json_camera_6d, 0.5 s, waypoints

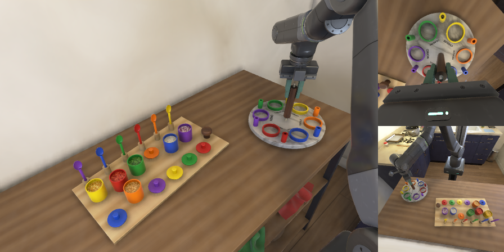R 369 -114 867, 7 77 64, 97 9 -21, 25. Base. Camera 631, -7 -77 -64
{"arm": {"position": [0.369, -0.114, 0.867], "rotation": [0.215, -0.634, 0.743, 0.974, 0.085, -0.209], "gripper": 0.025}, "base": [0.000, 0.000, 0.000]}

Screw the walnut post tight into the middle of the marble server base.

{"arm": {"position": [0.368, -0.114, 0.867], "rotation": [0.217, -0.633, 0.743, 0.974, 0.087, -0.211], "gripper": 0.000}, "base": [0.000, 0.000, 0.000]}
